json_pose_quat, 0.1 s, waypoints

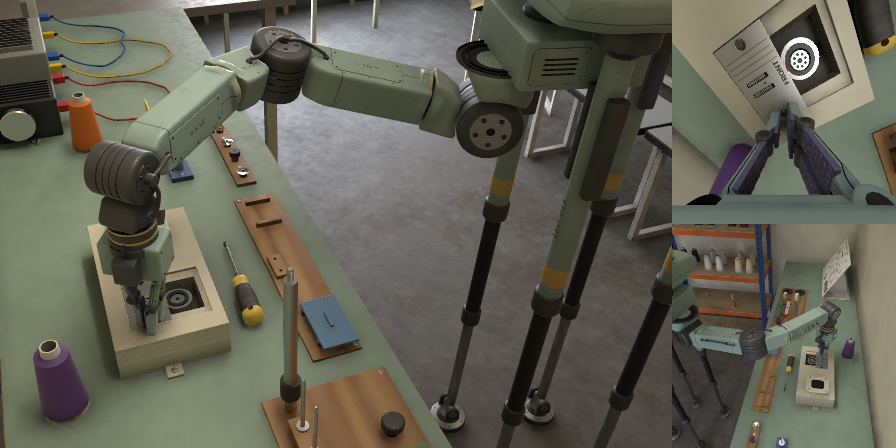R 790 253 879, 0 0 -100, -95 30 1, 7. Base. Camera 668 1017 1626, -15 -78 -61, -99 16 4
{"arm": {"position": [0.790, 0.253, 0.879], "rotation": [0.001, 0.591, -0.807, -0.003], "gripper": 0.007}, "base": [0.000, 0.000, 0.000]}

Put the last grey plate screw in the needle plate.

{"arm": {"rotation": [0.000, 0.598, -0.801, -0.003], "gripper": 0.015}}
